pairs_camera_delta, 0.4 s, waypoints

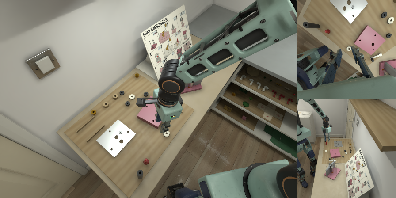R 51 99 625, -4 55 83, -33 -79 51, 38. Base. Camera 743, 4 -56 -83

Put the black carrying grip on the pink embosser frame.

position x=-72 y=+131 z=-66 rotation rx=-0.4 ry=-0.5 rz=-0.7 | base forward=+0 left=+0 turn_left=+0.0
